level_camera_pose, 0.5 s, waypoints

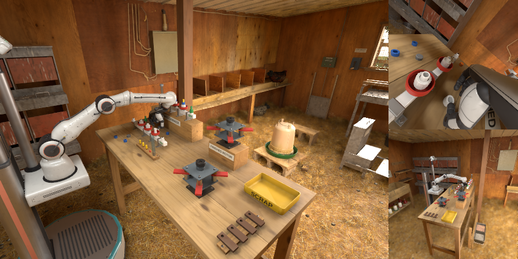R -289 623 1425, -4 100 3, -76 -4 65, 26, tips 23 34 154, 24 99 156, 9 62 106, -14 57 94, -30 56 85. Base. Camera 1522, 0 41 91, 100 0 0
R428656606496600503424496565026t500500500i500500500m500500500r500500500l500500500 B500500500

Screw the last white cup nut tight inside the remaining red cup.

R428658606496600503425496566024t501503500i500498500m500500499r500499499
